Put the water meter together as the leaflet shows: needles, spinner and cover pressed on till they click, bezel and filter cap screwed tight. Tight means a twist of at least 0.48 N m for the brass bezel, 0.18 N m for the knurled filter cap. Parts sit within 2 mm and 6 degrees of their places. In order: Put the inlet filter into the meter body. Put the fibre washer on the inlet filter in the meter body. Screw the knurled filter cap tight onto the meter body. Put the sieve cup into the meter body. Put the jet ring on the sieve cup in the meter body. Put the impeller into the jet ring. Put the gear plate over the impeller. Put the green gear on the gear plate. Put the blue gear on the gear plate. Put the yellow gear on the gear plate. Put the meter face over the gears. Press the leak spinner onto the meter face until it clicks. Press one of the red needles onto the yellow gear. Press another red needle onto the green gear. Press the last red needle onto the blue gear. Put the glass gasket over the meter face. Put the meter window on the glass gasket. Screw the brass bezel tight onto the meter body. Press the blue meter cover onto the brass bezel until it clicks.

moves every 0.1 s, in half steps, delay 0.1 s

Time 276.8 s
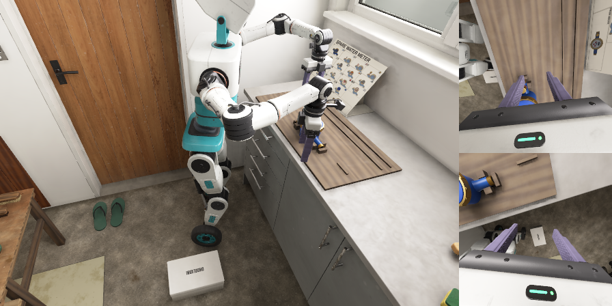C542 R573666440501600500486500401095e508606402 L602662545500600500595500530060e568602611

done
